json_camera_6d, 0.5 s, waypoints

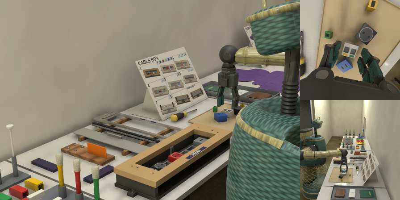R 360 16 2014, 3 95 30, 82 15 -56, 59. Base. Camera 698, -2 -95 -30
{"arm": {"position": [0.360, 0.016, 2.014], "rotation": [0.575, -0.260, 0.776, 0.818, 0.150, -0.556], "gripper": 0.059}, "base": [0.000, 0.000, 0.000]}

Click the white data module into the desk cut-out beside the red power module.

{"arm": {"position": [0.359, 0.044, 2.022], "rotation": [0.575, -0.260, 0.776, 0.818, 0.150, -0.556], "gripper": 0.059}, "base": [0.001, 0.000, -0.001]}
